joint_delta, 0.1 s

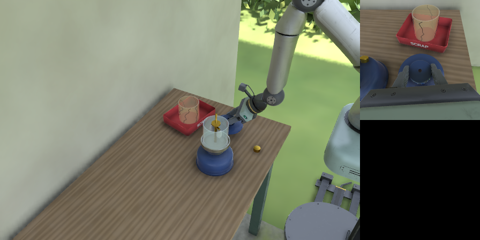R joints -9 43 6 135 7 -45 -6, 522 115 72, 71 13 -69, 18 -98 0, 51. Torso joints 580. Base. Camera 117 1059 940, 43 -63 -65, -85 -53 -5

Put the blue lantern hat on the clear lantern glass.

R501487501504497509499490 B500500500
